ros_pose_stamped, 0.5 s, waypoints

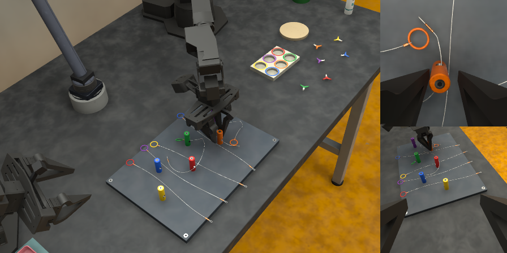R 306 -329 193, 30 76 -58, 91 -40 -6, 66. L 390 25 23, 9 -6 -99, -19 -98 4, 26. Camera 759 -598 819, -40 56 -72, 85 52 -7
right_pose: {position: {x: 0.3062, y: -0.3292, z: 0.1928}, orientation: {x: -0.753, y: -0.473, z: -0.367, w: 0.272}}
right_gripper: {position: 0.0660}
left_pose: {position: {x: 0.3902, y: 0.0248, z: 0.0235}, orientation: {x: 0.994, y: -0.094, z: 0.047, w: 0.024}}
left_gripper: {position: 0.0260}

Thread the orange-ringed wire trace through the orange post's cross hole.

right_pose: {position: {x: 0.3061, y: -0.3292, z: 0.1928}, orientation: {x: -0.753, y: -0.473, z: -0.368, w: 0.271}}
left_pose: {position: {x: 0.4085, y: 0.0282, z: 0.0299}, orientation: {x: 0.996, y: 0.020, z: -0.077, w: 0.044}}
